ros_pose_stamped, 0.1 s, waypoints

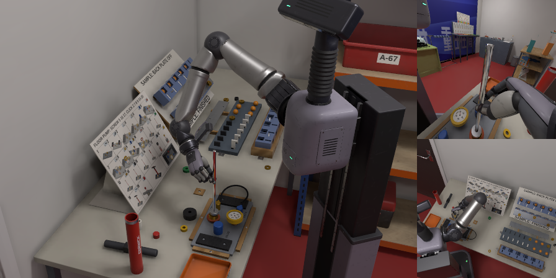R 304 -152 182, -58 28 -76, 42 91 1, 0, tips 13 29 105, 13 48 106, 5 37 56, -8 35 50. Base. Camera 686 1051 1126, -25 -81 -53, -96 29 0
pose: {position: {x: 0.3037, y: -0.1516, z: 0.1819}, orientation: {x: -0.199, y: -0.917, z: -0.080, w: 0.335}}
gripper: {position: 0.0004}
thumb: {thumb_x: 0.0130, thumb_y: 0.0294, thumb_z: 0.1048}
index: {index_x: 0.0133, index_y: 0.0478, index_z: 0.1056}
middle: {middle_x: 0.0054, middle_y: 0.0369, middle_z: 0.0561}
ring: {ring_x: -0.0083, ring_y: 0.0348, ring_z: 0.0498}
base: {forward: 0.0000, left: 0.0000, turn_left: 0.000}

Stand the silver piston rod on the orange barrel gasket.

pose: {position: {x: 0.3056, y: -0.1521, z: 0.1819}, orientation: {x: -0.203, y: -0.916, z: -0.081, w: 0.337}}
gripper: {position: 0.0007}
thumb: {thumb_x: 0.0144, thumb_y: 0.0355, thumb_z: 0.1032}
index: {index_x: 0.0143, index_y: 0.0423, index_z: 0.1038}
middle: {middle_x: 0.0054, middle_y: 0.0369, middle_z: 0.0559}
